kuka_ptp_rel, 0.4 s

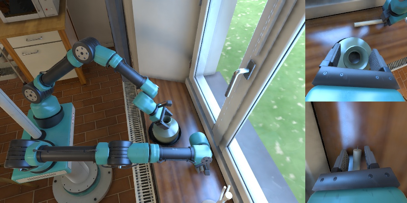R joints 12 75 21 141 -70 80, 869 -390 20, 13 -33 -94, -99 -12 -9, 44. L joints -24 55 78 125 -15 39, 737 -144 149, 65 -32 -69, -44 -90 0, 76. Camera 557 -706 1043, 11 62 -78, 98 -20 -2

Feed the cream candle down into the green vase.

R: PTP_REL {A1 -0.03, A2 -0.10, A3 0.00, A4 0.03, A5 -0.16, A6 -0.04}
R: GRIP(2.0)
